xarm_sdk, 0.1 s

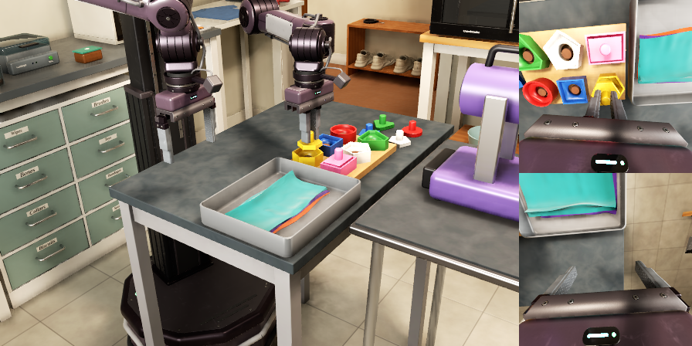R 417 -197 135, 0 0 -100, 26 -97 0, 110. L 458 88 86, 0 1 -100, 9 -100 -1, 17. Base. Camera 1307 -673 570, -72 52 -45, 60 80 -5
right.set_servo_cartesian([417.3, -197.2, 135.3, -179.9, 0.1, 14.8])
right.set_gripper_position(847)
left.set_servo_cartesian([457.7, 87.9, 86.2, -179.6, -0.2, 5.1])
left.set_gripper_position(131)
base.move(0.0, 0.0, 0.0)

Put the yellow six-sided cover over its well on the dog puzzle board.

left.set_servo_cartesian([457.6, 80.5, 80.2, -179.7, -0.2, 5.0])
left.set_gripper_position(110)
